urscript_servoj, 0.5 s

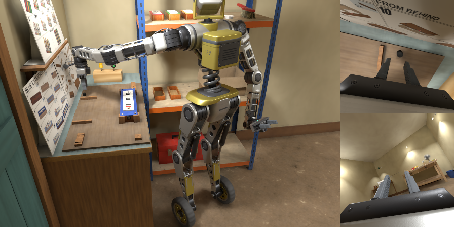R joints -21 21 -79 38 96 -102 28, -292 -202 781, -84 22 49, 12 97 -22, 40. L joints 64 57 -61 48 -104 86 -127, 490 538 913, 0 -1 -100, 90 -43 0, 37. Torso joints 467. Base. Camera -1000 944 1504, 73 -50 -47, -57 -82 -1
servoj([-0.3605, 0.3618, -1.3747, 0.6587, 1.6792, -1.7804, 0.4823]) # right
rq_move(162) # right
servoj([1.1116, 0.9930, -1.0666, 0.8408, -1.8196, 1.4930, -2.2213]) # left
rq_move(170) # left
set_torso([0.467])
set_base([0.000, 0.000, 0.0000])

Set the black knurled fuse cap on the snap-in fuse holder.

servoj([1.1442, 0.9083, -1.0779, 0.6671, -1.8447, 1.4570, -2.3072]) # left
set_base([0.000, 0.000, 0.0002])
